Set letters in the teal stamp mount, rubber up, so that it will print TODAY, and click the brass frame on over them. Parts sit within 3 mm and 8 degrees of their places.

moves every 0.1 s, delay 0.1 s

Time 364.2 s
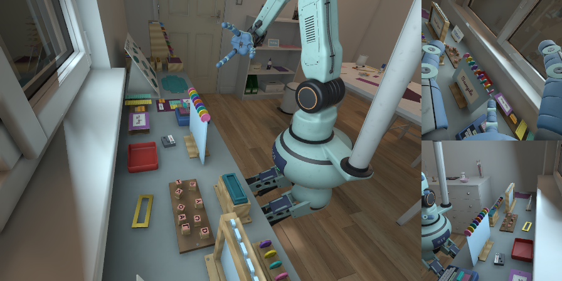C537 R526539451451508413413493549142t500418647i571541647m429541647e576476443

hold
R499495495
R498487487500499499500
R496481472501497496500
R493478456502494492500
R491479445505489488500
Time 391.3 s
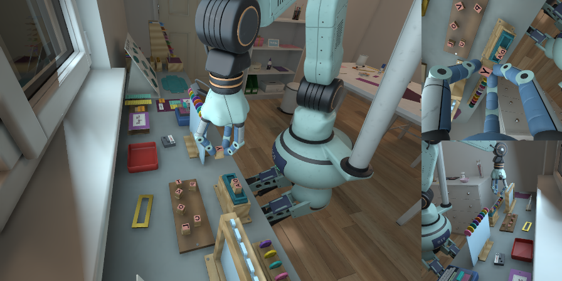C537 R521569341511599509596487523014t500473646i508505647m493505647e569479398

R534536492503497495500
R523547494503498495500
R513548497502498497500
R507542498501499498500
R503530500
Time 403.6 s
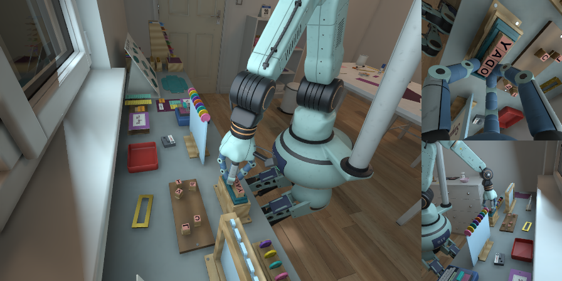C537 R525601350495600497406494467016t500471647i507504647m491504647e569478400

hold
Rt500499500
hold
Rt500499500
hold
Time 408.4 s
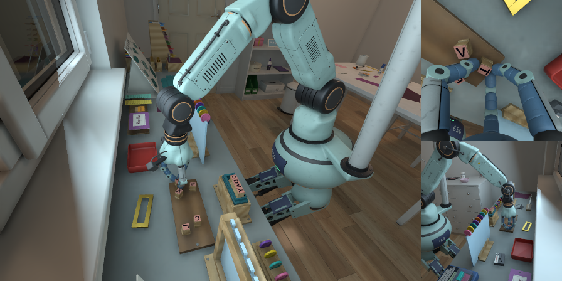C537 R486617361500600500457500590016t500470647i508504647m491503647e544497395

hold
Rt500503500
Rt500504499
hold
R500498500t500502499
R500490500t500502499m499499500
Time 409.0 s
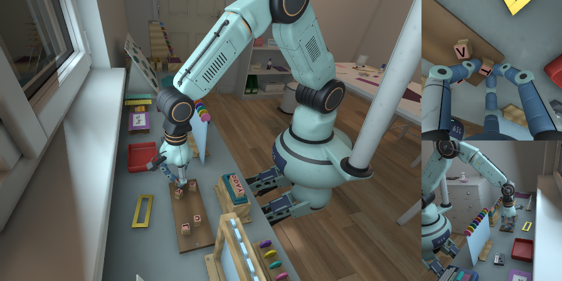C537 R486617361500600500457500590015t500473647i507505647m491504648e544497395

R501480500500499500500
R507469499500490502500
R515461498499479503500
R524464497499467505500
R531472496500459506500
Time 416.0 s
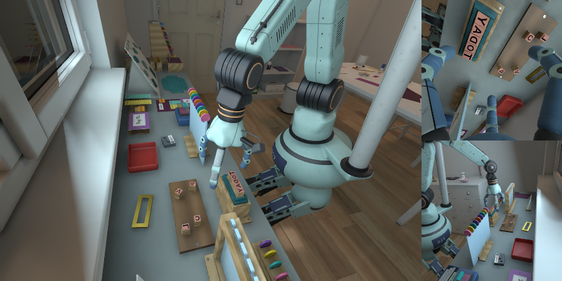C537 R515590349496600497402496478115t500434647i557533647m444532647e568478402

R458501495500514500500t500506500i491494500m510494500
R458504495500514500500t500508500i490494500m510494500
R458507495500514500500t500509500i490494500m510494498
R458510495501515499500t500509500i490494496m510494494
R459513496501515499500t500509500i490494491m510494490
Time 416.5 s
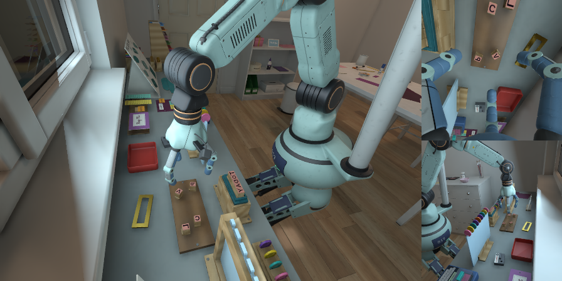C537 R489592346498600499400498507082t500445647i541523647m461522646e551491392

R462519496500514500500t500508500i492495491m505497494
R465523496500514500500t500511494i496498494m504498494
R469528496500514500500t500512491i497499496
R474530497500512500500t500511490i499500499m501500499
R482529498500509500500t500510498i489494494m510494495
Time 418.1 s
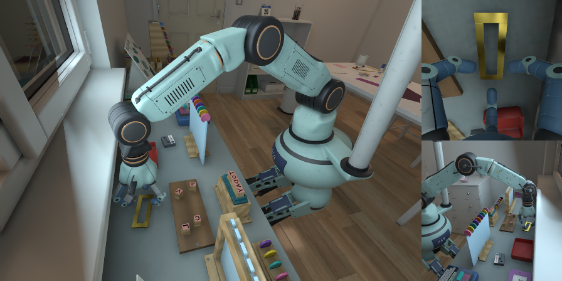C537 R465620343500600501410500543052t500466635i529517635m470517635e532518384

R501513502
R501514501
R500511500
R500507500
R500505500
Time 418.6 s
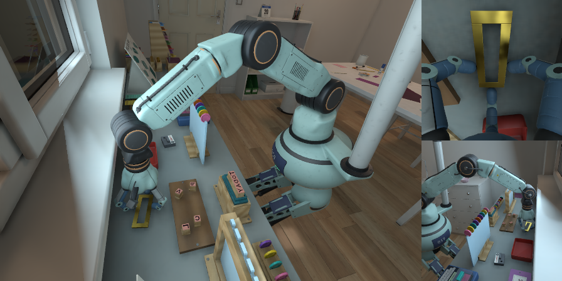C537 R465626344500600501410500543052t500466635i529517635m470517635e531521383

hold
hold
R500502500500500500500t500505498i495498498m505497498
hold
hold
Rt500498501i501500500m499500500
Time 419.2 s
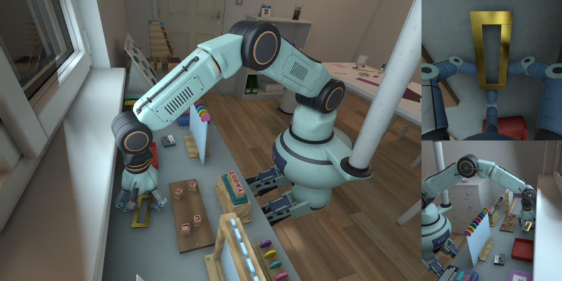C537 R465626344500600500410500543046t500469633i527516633m473515633e530521383

Rt500501500i498498499m502499499
Ri496497498m503498498
Rt500503499i495496497m504498497
R500498500t500504498m504498498
R500494500
R501486500t500504497
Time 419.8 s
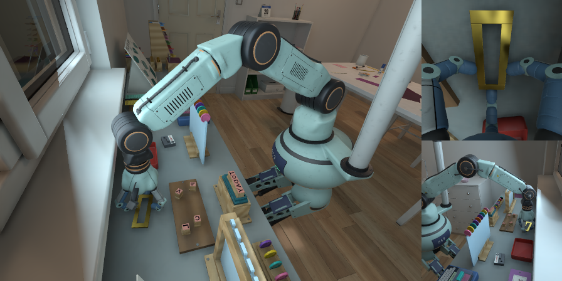C537 R465626344500600500410500543045t500469634i526516632m474515632e530521383

R503477501
R510464502500498500500
R519455503500497500500
R531455505500496500500
R541459506500496500500
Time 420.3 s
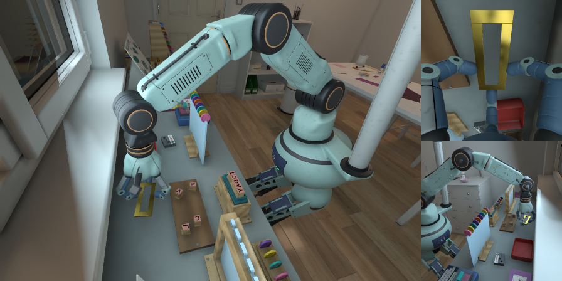C537 R471609345499600500408499540045t500469633i526516632m475515632e539505387

R548467507500495499500
R552476508501495499500
R556483509501495499500
R557490509500495499500
R557496509500495499500
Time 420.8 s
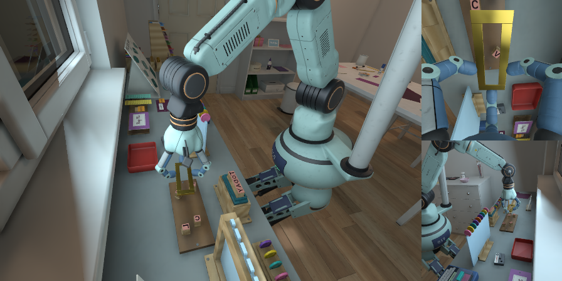C537 R499594349499600501405499531045t500469633i526516632m475515632e559484397

R555501509500495499500
R550505508500496499500i496495498m502498499
R542509506
R526512504
R514512502
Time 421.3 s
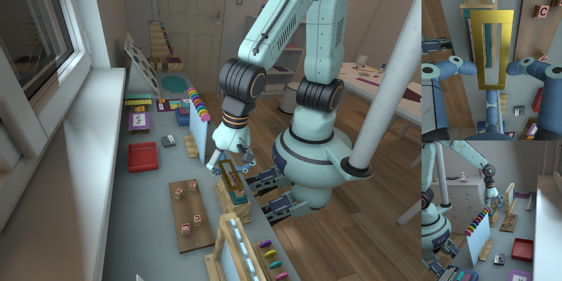C537 R523596353499600500403499525045t500469633i527515632m475514632e570477402

R506507501
hold
R500500500
hold
hold
R499502499498500499500
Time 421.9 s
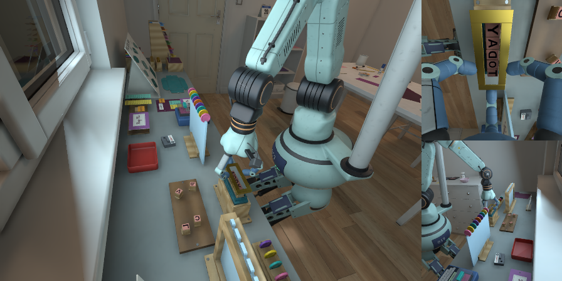C537 R527599354500600500403500525045t500469633i527515632m475514632e570477402

R499505499497500499500m502499500
R499507500498500500500
R500507499
R501508499
R501509500
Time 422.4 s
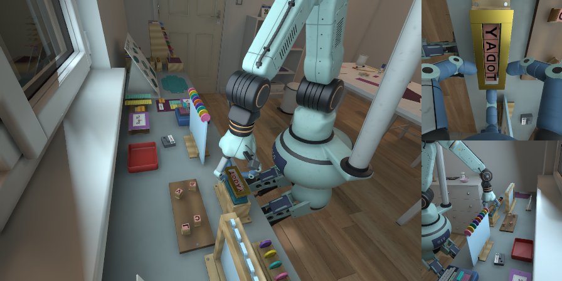C537 R527602353500600497403501525045t500469633i527515632m474514632e568478401

R500509500
R500509500
R500507500
R500506500
hold
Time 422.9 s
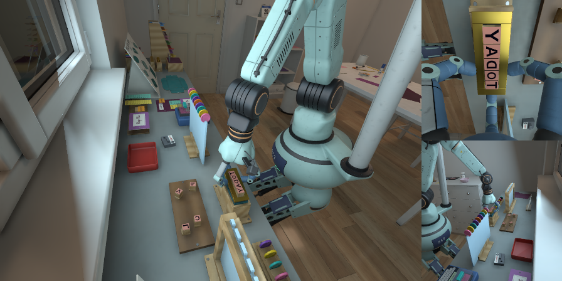C537 R527606353500600497403501525043t500470631i526515631m475514632e566480399

hold
Rt500502500m502499498
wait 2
R501503500499501499500
R501503500498502499500
hold
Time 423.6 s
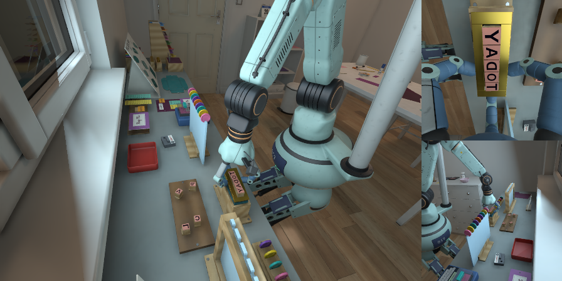C537 R527607353501600495403502526042t500469631i526515631m477513631e566480400

R501503500500501500500
hold
hold
R500502501502500500500i498496499m500500501
R500501501503500501500t500501500i499499500m500500501
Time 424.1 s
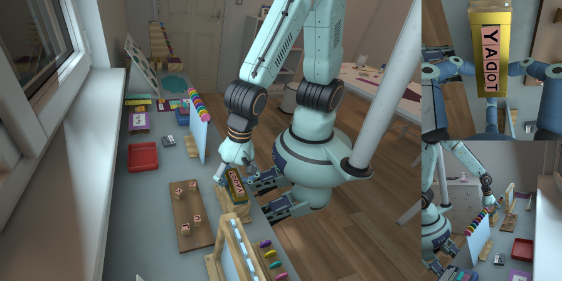C537 R527607353501600495404502527042t500469631i526515631m477513630e566479400

R500500501504500501500t500499501i501501500m499501500
R499500501504500501500t500497504i502502503m497502500
Ri502501503
Rm498501501
Rt500501499i501500502m497502504
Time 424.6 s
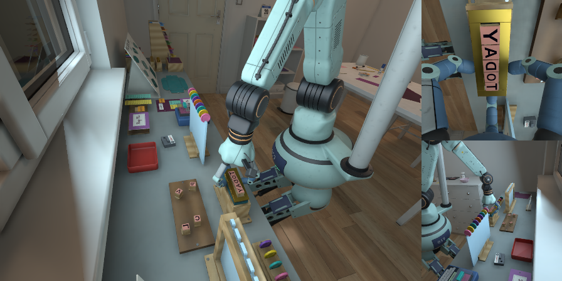C537 R527607354500600500404500527049t500466635i529517634m474515632e566480399

Rt500500499m497502504
R500499501t500499500i501500501m497502503
R500495502t500499501
R500490502
R500487500
R501486497t500499501m499500501
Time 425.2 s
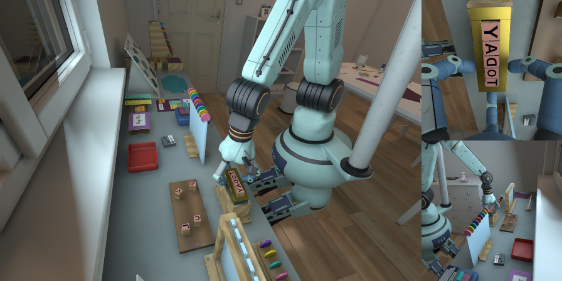C537 R527605354499600500404500527052t500466635i530517636m471517635e567479400

R502490494
R502496492
R501502493
R501506496
R501507499
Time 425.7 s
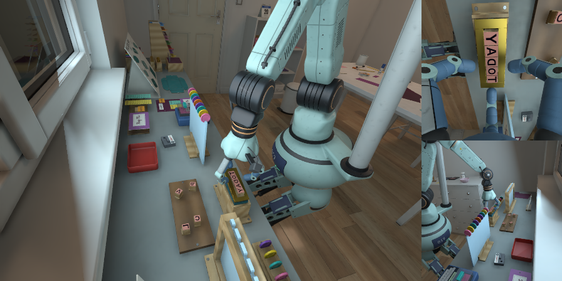C537 R528601351499600500404499527054t500465636i530517636m469518636e568478400

R500509499m501500500
R500509499
R500506500m503499499
R500503500
hold
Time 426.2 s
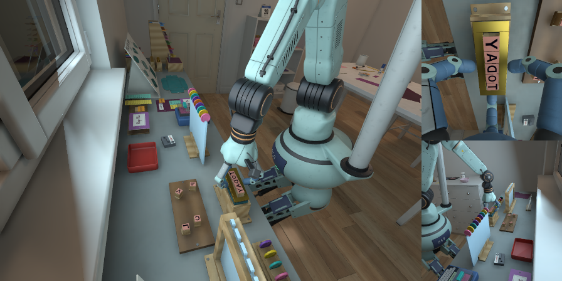C537 R528605351500600500404500527055t500465636i530517636m468519636e567480398

Rm503498500
hold
Rm504498500
R500500501m504498499
R499500503
R498496504m503498499
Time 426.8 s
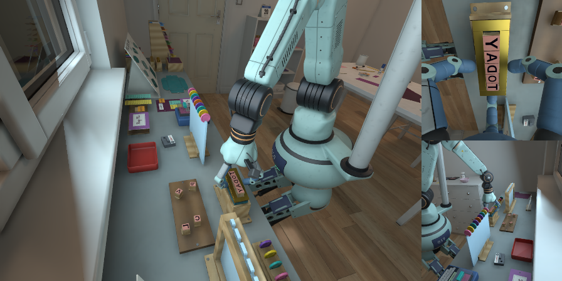C537 R528605352499600500404500527053t500465636i530517636m470518636e567479399

R499491505
R500491503m500499500
Rm498501500
hold
hold
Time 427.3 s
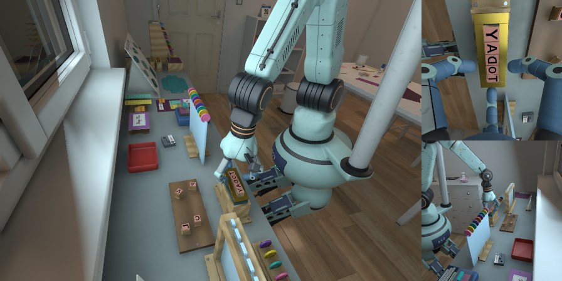C537 R527602353499600500404500527053t500465636i530517636m470517636e569478401

R499500501i499500499m500500499
R499499503t500513497i490494497m510494497
R498498505
R498498505t500510497i491495498m509495498
R498498505i495497499m505497499
R499499505t500502500
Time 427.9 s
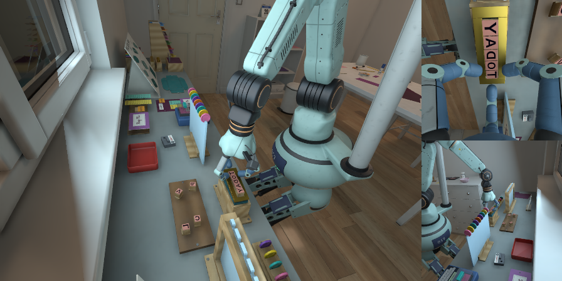C537 R526601355500600500404500527030t500477633i520512633m480512633e569478402

R499499506
R499500505
R499501504
R499501502
R499501501
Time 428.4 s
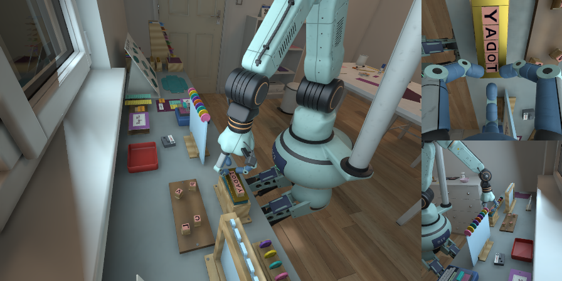C537 R526601358500600500404500527026t500479633i518510632m481511633e569477403

R500503500
R500505500
R500507500
R500507500
R500505500
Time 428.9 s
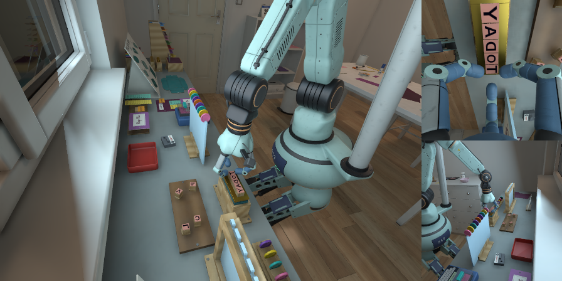C537 R526603358500600500404500527026t500479633i518510632m481511633e568478402

R500505500
hold
hold
hold
R500498499500496500500t500493500i506503500m495503500
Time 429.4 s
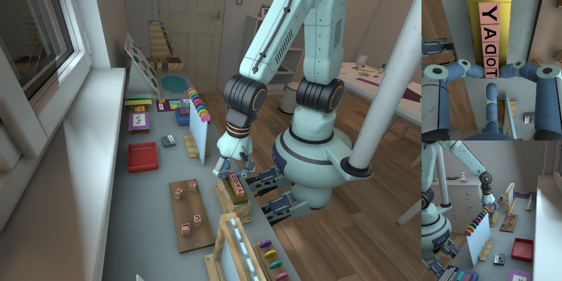C537 R526605358500600500404500527026t500479633i518510632m481511633e567479401

R499496499500491500500t500490500i507504500m493504500
R499496498500486500500t500492500
R499498497500483500500t500497500
R499499494500481500500
R499500493500480500500t500501500
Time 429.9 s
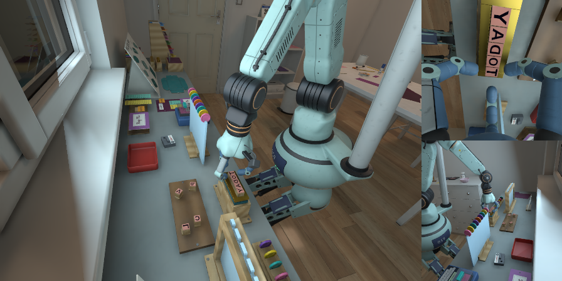C537 R525604356500600500400500504042t500470633i525514633m475514633e567479401

R500500492500481500500
R501500490500482500500
R503500486500487500500
R504500484500493500500
R504500485
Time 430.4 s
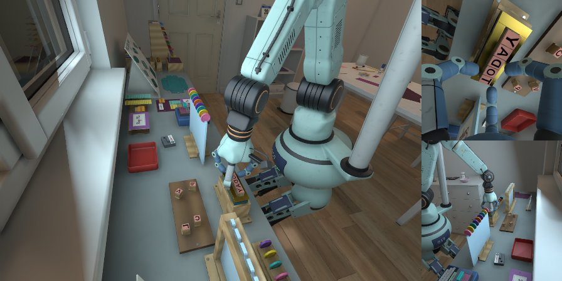C537 R526603350500600500403500474042t500471633i525514633m475515633e567480398

R504500487
R502500492
R501500497
hold
hold
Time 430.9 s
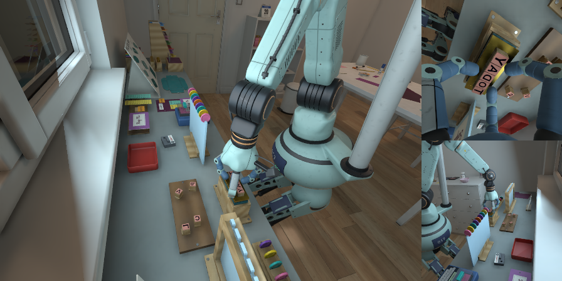C537 R527604346500600500404500473042t500471633i525514633m475515633e566481396

Rt500501500i499500500m501499500
R500501500t500505498i494497497m506496497
Rt500503500i497498500m503498500
R500501500t500506497i492495496m508496496
R500502500t500499501i501500501m500501501
R500503500t500504498i494497497m506497497
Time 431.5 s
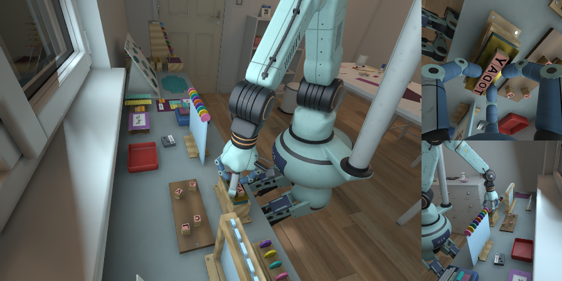C537 R527604346500600500404500473030t500476631i519511630m480511631e566481396

R500507500t500498501i503502502m497502502
R500510500t500499501
R500511500
R500514500t500497503i504502503m496502503
R500516500t500496504i505503504m495502504
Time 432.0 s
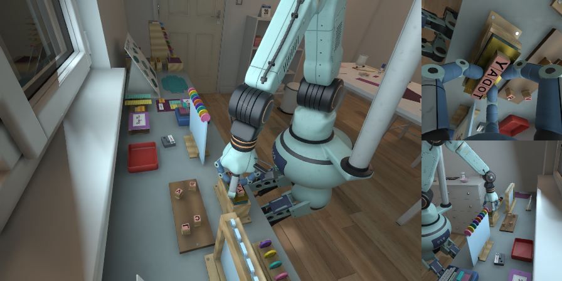C537 R528606346499600500404499473028t500477629i519511629m481511629e565482395

R500516500t500496505i506503505m494503505
R500517500t500496506i507503506m493503506
R500515500t500495507i507504507m493504507
R500509500t500495508i508504507m492504508
R500503500t500494508i509505508m491504508
R500497500t500493507i510505507m490505507
R500494500t500493506m491505506
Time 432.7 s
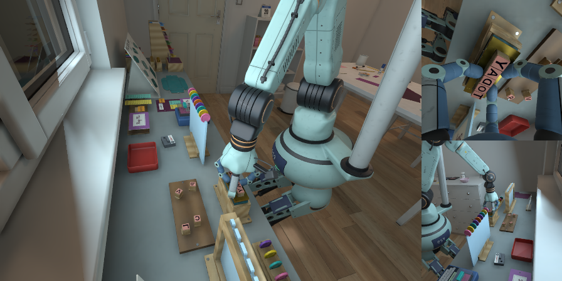C537 R527605346500600500404500473033t500476633i522512633m479512633e566481395

R500496500
R500498500t500503498i505503502m495503502
Rt500515490i488494494m512493493
Rt500522484i475486484m525486483
Rt500523482i468482474m532482474
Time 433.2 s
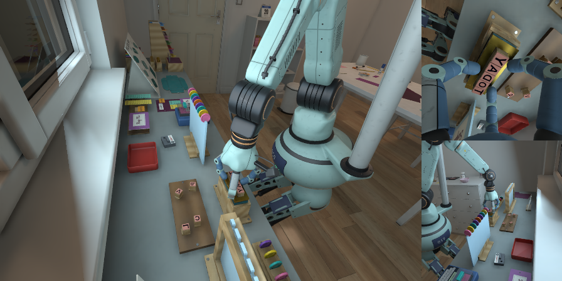C537 R527604346500600500404500473043t500476634i528516637m472516637e566481396

Rt500491503i504502500m496502500
Rt500489504i512504505m489503504
Rt500489505i515504506m487503505
Rt500495502i508502503m493502503
Rt500501500i502500501m499500501
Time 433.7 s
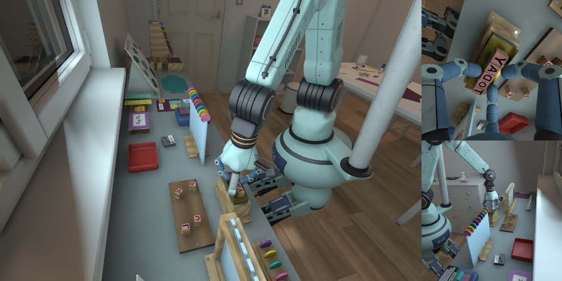C537 R527604346500600500404500473035t500473633i521513633m478513632e566480396

Ri498499500
Ri498499499m502500499
Rt500499499i501501499m499501499
R500497500t500492503i512507508m488507508
R500492500t500484512i522513514m479512514
R501486501500498501500t500469513i526515511m474515511
